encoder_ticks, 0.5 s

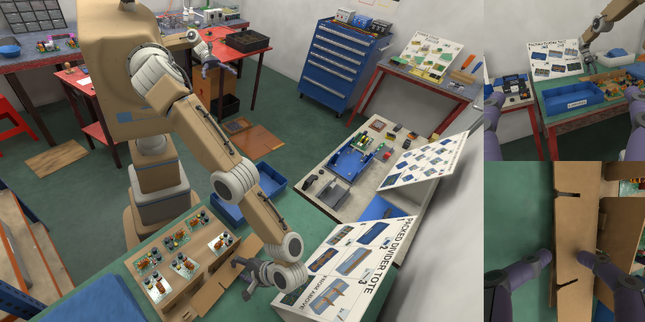R joints 44 56 -137 17 -25 81 -22, 138 -608 31, -26 47 -84, -33 78 54, 27, tips 0 -22 146, 0 21 147. L joints 24 40 -19 102 -65 32 126, 348 105 325, 0 -100 -7, -100 0 -1, 126, tips 0 75 146, 0 -74 147. Torso joints 612. Base. Camera -58 -823 812, 38 59 -71, 89 -43 12
2546,2684,492,2240,1766,2968,1793,27,0,-22,146,0,21,147,2325,2499,1831,3213,1305,2408,3483,126,0,75,146,0,-74,147,612,0,0,2048

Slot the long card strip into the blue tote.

2590,2701,500,2299,1659,2919,1704,27,0,-23,146,0,21,147,2325,2499,1831,3213,1305,2408,3482,126,0,75,146,0,-74,147,612,0,0,2048
